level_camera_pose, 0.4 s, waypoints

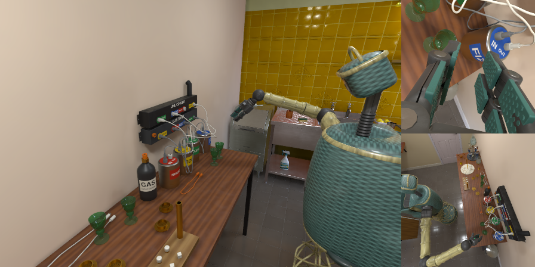R 264 452 1555, -65 75 16, -36 -48 80, 30. Base. Camera 804, 0 35 94, 100 -1 0
R566613639435575516464452580030 B500500500

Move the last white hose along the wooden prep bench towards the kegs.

R557616612440578518435439546030
